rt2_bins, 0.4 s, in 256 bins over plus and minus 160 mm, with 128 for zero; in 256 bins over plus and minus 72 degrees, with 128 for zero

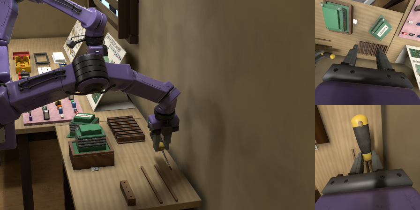R 604 -112 856, 1 25 -97, 100 3 2, 26. L 433 171 1033, 0 0 -100, 2 100 0, 54. Base. Camera 119 -1618 1591, 28 90 -35, 96 -29 2

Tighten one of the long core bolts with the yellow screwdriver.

0 76 155 180 175 128 127 255 124 70 181 128 128 128 108 128 128 128
